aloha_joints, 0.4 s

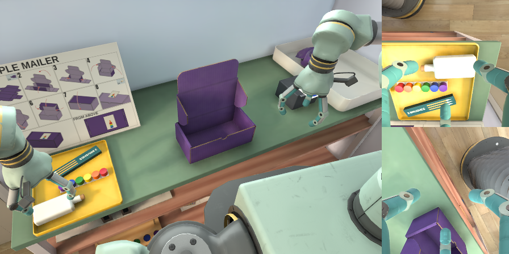R joints 110 49 -97 124 -109 109 90, 393 -210 177, 0 0 -100, -64 77 0, 80, tips 0 -49 147, 40 23 147, -41 24 147. L joints 90 88 -85 113 -126 116 115, 348 494 106, -1 -1 -100, -64 77 0, 90, tips 0 54 147, 45 -26 147, -46 -26 147. Torso joints 317. Base. Camera -33 234 665, 67 -18 -73, -26 -97 0
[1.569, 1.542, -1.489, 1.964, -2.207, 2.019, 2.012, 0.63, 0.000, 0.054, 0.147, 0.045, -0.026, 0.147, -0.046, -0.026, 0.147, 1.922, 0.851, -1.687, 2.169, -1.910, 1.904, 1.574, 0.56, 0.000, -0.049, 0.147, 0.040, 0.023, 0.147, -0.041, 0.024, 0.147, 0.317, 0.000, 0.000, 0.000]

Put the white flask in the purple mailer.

[1.554, 1.553, -1.488, 1.906, -2.206, 2.002, 2.014, 0.53, 0.000, 0.050, 0.146, 0.040, -0.023, 0.146, -0.041, -0.023, 0.146, 1.922, 0.851, -1.687, 2.169, -1.910, 1.904, 1.573, 0.34, 0.000, -0.032, 0.147, 0.027, 0.016, 0.147, -0.028, 0.016, 0.147, 0.317, 0.000, 0.000, 0.000]
